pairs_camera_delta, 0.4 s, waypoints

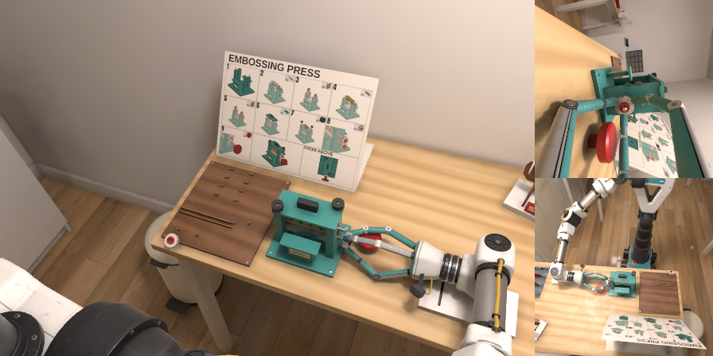R 187 145 1032, -89 -20 41, 11 -97 -23, 27, tips 0 -18 198, 18 11 197, -17 10 198. Base. Camera 936, -9 -66 -75

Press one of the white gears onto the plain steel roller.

position x=-2 y=+0 z=+1 rotation rx=-0.1 ry=-0.1 rz=-0.2 grip=+25 thumb thumb_x=+0 thumb_y=+41 thumb_z=-19 index index_x=-50 index_y=-30 index_z=-29 middle middle_x=+50 middle_y=-29 middle_z=-30 | base forward=+0 left=+1 turn_left=+0.1
